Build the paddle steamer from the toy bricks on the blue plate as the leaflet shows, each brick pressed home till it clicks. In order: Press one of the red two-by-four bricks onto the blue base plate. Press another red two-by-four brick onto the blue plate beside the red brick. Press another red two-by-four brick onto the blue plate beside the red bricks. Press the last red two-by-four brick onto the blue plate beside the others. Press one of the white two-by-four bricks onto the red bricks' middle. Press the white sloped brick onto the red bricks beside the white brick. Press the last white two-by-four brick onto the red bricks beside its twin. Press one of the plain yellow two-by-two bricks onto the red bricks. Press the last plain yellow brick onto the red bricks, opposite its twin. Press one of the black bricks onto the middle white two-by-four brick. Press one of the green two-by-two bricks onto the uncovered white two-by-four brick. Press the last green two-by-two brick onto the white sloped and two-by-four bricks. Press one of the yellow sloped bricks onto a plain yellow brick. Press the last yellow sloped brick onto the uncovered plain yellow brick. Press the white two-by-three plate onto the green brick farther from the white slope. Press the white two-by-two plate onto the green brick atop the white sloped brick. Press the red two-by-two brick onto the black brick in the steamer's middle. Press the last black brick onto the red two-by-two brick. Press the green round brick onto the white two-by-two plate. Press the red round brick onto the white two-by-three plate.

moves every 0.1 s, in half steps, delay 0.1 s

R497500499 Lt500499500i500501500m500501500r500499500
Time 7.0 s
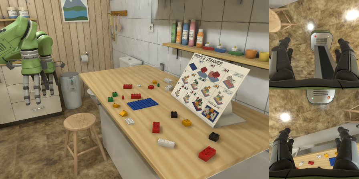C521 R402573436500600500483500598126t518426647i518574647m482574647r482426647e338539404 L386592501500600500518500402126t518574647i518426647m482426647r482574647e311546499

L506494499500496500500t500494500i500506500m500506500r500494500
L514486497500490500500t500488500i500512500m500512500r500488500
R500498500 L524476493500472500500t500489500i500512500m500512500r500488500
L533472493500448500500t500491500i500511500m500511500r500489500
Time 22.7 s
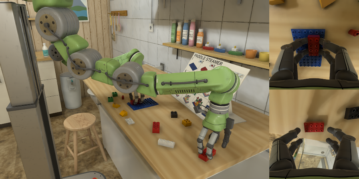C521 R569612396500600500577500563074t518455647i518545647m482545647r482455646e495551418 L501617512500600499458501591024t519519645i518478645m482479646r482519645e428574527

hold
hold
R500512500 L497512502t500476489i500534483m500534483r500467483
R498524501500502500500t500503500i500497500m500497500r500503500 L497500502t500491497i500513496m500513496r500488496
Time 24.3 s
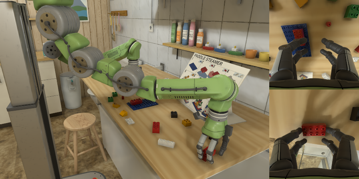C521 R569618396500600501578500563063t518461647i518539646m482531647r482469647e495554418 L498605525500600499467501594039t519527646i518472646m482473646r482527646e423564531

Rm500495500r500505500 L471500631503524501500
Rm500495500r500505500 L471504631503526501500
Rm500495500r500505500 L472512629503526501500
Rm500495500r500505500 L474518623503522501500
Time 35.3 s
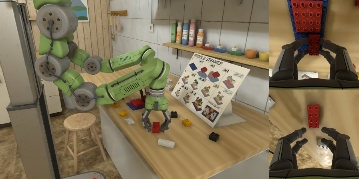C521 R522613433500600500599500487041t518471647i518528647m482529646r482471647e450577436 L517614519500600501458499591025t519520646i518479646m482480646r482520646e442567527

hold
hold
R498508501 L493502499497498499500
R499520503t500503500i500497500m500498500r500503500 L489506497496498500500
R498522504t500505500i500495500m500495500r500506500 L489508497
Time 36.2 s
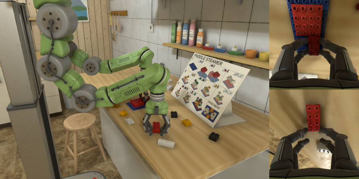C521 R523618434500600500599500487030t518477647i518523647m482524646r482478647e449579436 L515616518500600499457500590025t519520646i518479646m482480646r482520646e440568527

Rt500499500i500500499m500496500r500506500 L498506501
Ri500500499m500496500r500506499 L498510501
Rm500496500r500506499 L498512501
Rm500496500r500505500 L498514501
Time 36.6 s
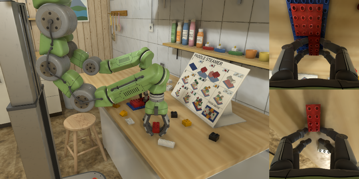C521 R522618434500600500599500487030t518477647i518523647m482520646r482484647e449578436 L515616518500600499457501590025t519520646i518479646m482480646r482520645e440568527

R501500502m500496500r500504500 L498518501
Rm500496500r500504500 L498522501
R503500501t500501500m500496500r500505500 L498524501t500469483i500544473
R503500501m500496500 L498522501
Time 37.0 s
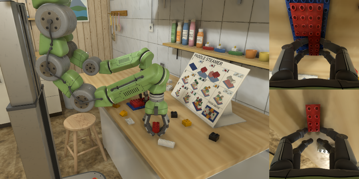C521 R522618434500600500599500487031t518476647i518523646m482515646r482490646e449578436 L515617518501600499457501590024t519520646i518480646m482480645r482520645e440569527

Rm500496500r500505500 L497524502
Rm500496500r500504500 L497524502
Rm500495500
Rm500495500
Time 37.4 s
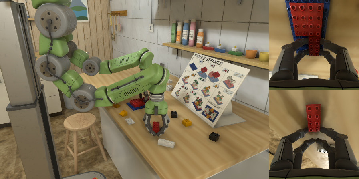C521 R522618434500600500599500487031t518477647i518523646m482511646r482494647e449578436 L515617518501600499457501590024t519520645i518480646m482480645r482520645e440569527

Rm500495500
Rt500507498i500493498m500492497r500508496
Rt500519493i500475490m500476486r500526485
R504502502t500530485i500460478m500463472r500539470
R506502503t500532483i500456474m500459467r500542466
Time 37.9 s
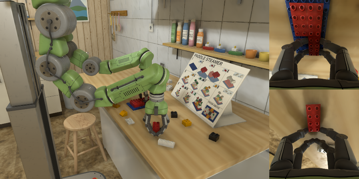C521 R522618434500600500599500487027t518479646i518522646m482507646r482496646e449578436 L515617518501600499457501590024t519520645i518480646m482480645r482520645e440569527

Rt500532483i500456474
hold
Rt500531484
hold
R501496506 L497518502t500482493i500527489m500526489r500474489
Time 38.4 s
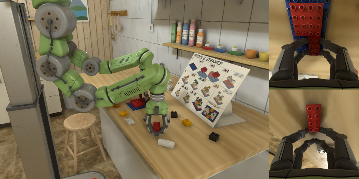C521 R523618434500600500599500487025t518481646i518521645m482506646r482497646e450578436 L515617518501600499457501590024t519520645i518480646m482480645r482520645e440569527

R501488513 L497506502t500498500i500503500m500503500r500497500
R500476532500490500500 L497500502t500501500i500499500m500499500r500501500
R497460559500474500500 L497500502t500501500i500499500m500499500r500501500
R492450583500452500500 Lt500501500i500499500m500499500r500501500
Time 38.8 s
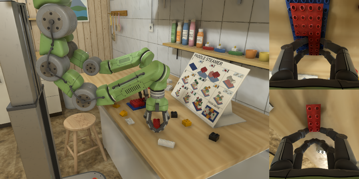C521 R523615439500600500600500492025t518481646i518521645m482506646r482497646e450577437 L515617518500600499457501590029t519522646i518477646m482478646r482523646e440569527

R490444595500428500500 Lt500502500i500499500m500499500r500501500
R489444598500412500500 L497494502i500498500m500498500r500502500
R489446594501406502500 L499484503
R489448589501406502500 L500468509
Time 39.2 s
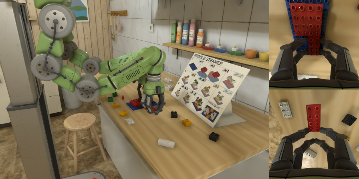C521 R522604458500600499590500544025t518481646i518521645m482506646r482497646e451570441 L515616518500600499457501590033t519524646i518476646m482476646r482524646e440569527

R489448589503408501500 L503448517500498500500i500499500m500499500r500501500
R487448586503422501500 L504430528500492500500t500503500i500497500m500497500r500503500
R488452576502444499500 L503414533500488500500i500497500m500496500r500504500
R490464559502468499500 L501412534500488500500t500504500i500497500
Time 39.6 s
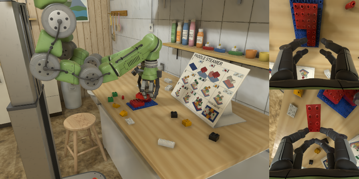C521 R519593476500600500548500587025t518481646i518521645m482506646r482497646e453559446 L516605523500600499454501589036t519526646i518474646m482474646r482526646e441564528

R493476541500486500500 L498424529503492501500t500502500
R494486522501496502500 L497442523503494501500t500501500
R498494508 L496462514t500501500
L498478508t500501501r500500501
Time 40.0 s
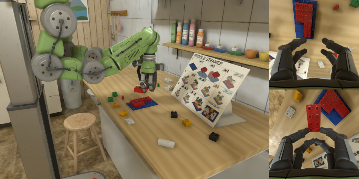C521 R518589484500600500539500592025t518481646i518521645m482506646r482497646e455554449 L516590528501600500448500586041t519528646i518471646m482471646r482529646e443555530

R497500499502500499500
R497498499
hold
hold
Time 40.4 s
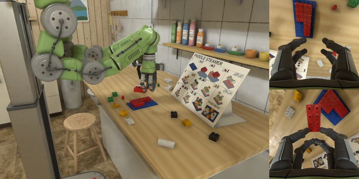C521 R518589484500600501539500592025t518481646i518521645m482506646r482497646e455554449 L516589529500600500448500586042t519530647i518471646m482471646r482529647e443553530

hold
hold
R496498498
hold
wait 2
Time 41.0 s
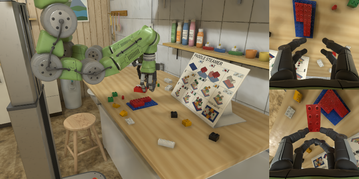C521 R518588484500600501539499592025t518481646i518521645m482506646r482497646e455554449 L516589529500600500448500586042t519529647i518471646m482471646r482529647e443553530

B502501497
B511504486
B524508471
B536511457
B541512451
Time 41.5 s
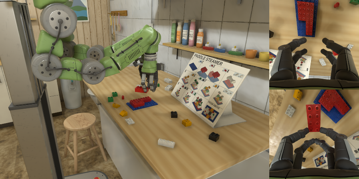C521 R520588481501600501543499590025t518481646i518521645m482506646r482497646e458554450 L520588526501600501452500588042t519530647i518471646m482471646r482529647e450553531

L509506504 B539511453
B530509464
B516505480
hold
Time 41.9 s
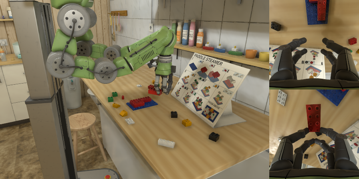C521 R537589476499600500554500584025t518481646i518521645m482506646r482497646e467554451 L543590520499600500464500593042t519529647i518471646m482471646r482529647e470553533

R479492496499500498500
hold
hold
hold
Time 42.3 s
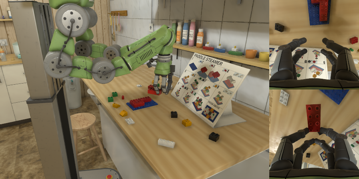C521 R534588473501600500555500584025t518481646i518521645m482506646r482497646e467554451 L540588518501600500465500594042t519529647i518471646m482471646r482529647e470552533

hold
hold
hold
hold
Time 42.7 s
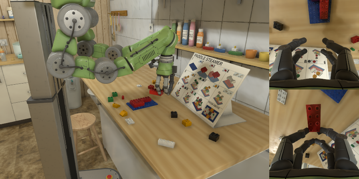C521 R537589474500600500555500584025t518481646i518521645m482506646r482497646e468554451 L543589519500600500465500594042t519529647i518471646m482471646r482529647e471553533

hold
R498506513500498500500 L501488511500496500500
R502518531500492500500 L508480526500488500500e507478508
R500534557500472500500e507508517 L516476556500470500500e506466519
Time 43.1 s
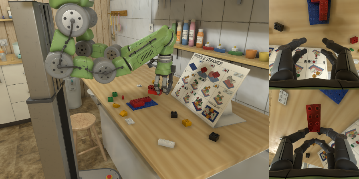C521 R535589475500600500555500584025t518481646i518521645m482506646r482497646e468554451 L542588519500600500464500593042t519529647i518471646m482471646r482529647e471552533

R497546580500450500500 L519478586500454500500
R493552594502428499500 L523484609500444500500
R493554596502412499500 L523496621500438500500
R494554598503408501500 L526500623500434500500
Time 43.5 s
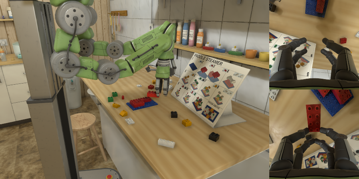C521 R535598489499600499525501597025t518481646i518521645m482506646r482497646e470557456 L546584535500600500438500579042t519529647i518471646m482471646r482529647e473547539

R493556596503414501500 L528506622502434499500
R490552584503434501500 L528512622502436499500
R490544568503458498500e507498528 L527516620502436499500
R490530547503478498500 L526522619502436499500
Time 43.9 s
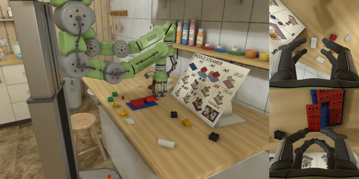C521 R534610509498600499467500594025t518481646i518521645m482506646r482497646e473560464 L552585561499600500409500542042t519529647i518471646m482471646r482529647e481548549

R491518528 L525528617503436498500
R494508510502498499500 L524534615502438496500
L525542612502440496500
L524554603501444497500
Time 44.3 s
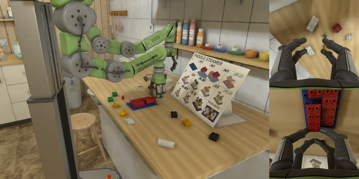C521 R533614516499600500458500591025t518481646i518521645m482506646r482497646e474559467 L558592587499600500400499496042t519529647i518471646m482471646r482529647e489551561

L522564591501450497500
L515566567502462496500
L509562541502476496500
L503550517502488496500
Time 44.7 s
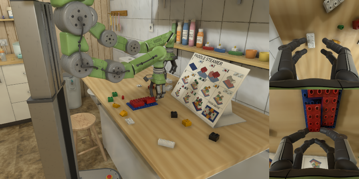C521 R533614516499600500458500591025t518481646i518521645m482506646r482497646e474560467 L562604607499600499408498461042t519529647i518471646m482471646r482529647e494549572

Rt500530484i499456473 L502532503
L501514497
L500502496
L497500495502500499500
